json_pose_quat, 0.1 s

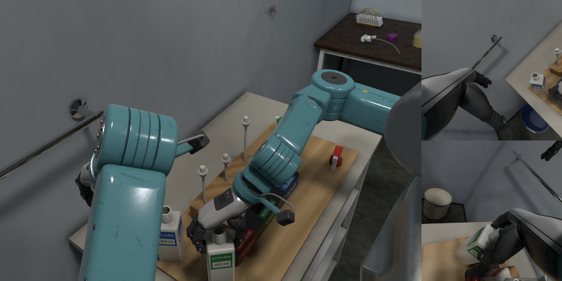R 423 158 159, 0 0 -100, 69 72 0, 52, tips 15 12 124, 21 79 125, 4 80 125. L 476 317 358, 0 0 -100, -100 0 0, 96, tips 15 12 123, 21 -106 124, 4 -106 125. Base. Camera 135 484 764, 53 -58 -62, -76 -65 -4
{"right": {"position": [0.423, 0.158, 0.159], "rotation": [0.001, -0.372, -0.928, -0.002], "gripper": 0.052, "thumb": [0.015, 0.012, 0.124], "index": [0.021, 0.079, 0.125], "middle": [0.004, 0.080, 0.125]}, "left": {"position": [0.476, 0.317, 0.358], "rotation": [0.000, 0.707, -0.707, 0.000], "gripper": 0.096, "thumb": [0.015, 0.012, 0.123], "index": [0.021, -0.106, 0.124], "middle": [0.004, -0.106, 0.125]}, "base": [0.000, 0.000, 0.000]}

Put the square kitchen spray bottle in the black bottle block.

{"right": {"rotation": [0.001, -0.372, -0.928, -0.001], "gripper": 0.036, "thumb": [0.016, 0.030, 0.122], "index": [0.021, 0.068, 0.124], "middle": [0.004, 0.075, 0.124]}}
